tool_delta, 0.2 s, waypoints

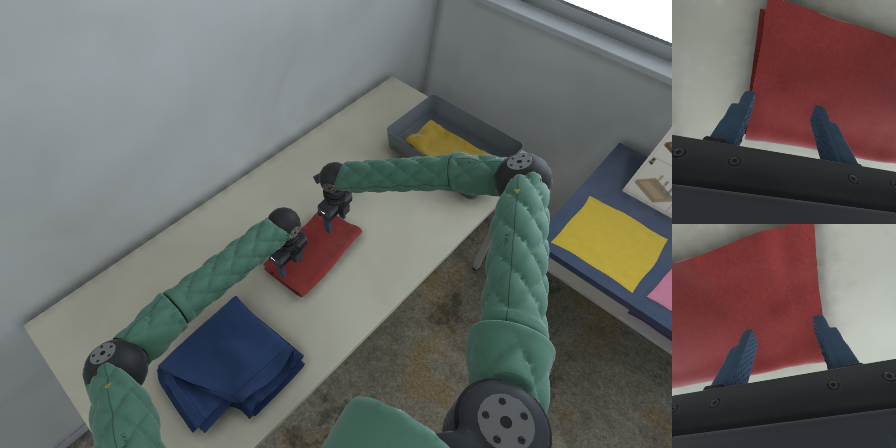R -8 1162 856, 0 100 0, 64 0 77, 61. L -140 1163 695, 0 100 -1, 64 0 77, 61. Base. Camera 1219, 0 81 59, 100 1 0

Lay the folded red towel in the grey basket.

R500500517500500500500 L500500516500500500500 B500501500
